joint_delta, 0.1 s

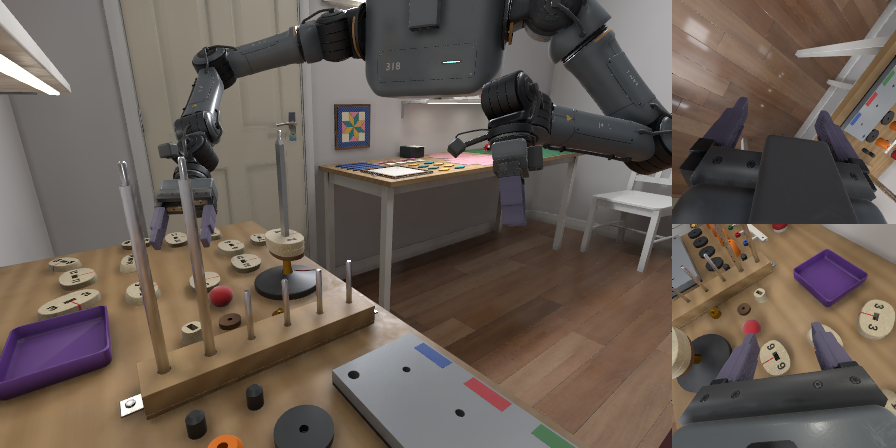R joints 64 68 -100 100 -4 -6 -104, 574 -293 91, 68 43 -60, 54 -84 0, 72. L joints 0 43 -43 142 30 -108 111, 329 224 123, 31 18 -93, 95 -10 30, 94. Torso joints 425. Base. Camera 962 201 297, -85 -42 -31, -44 90 -2

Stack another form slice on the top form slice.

R499466522436481451565500 L500500500500500500499500 B500500500
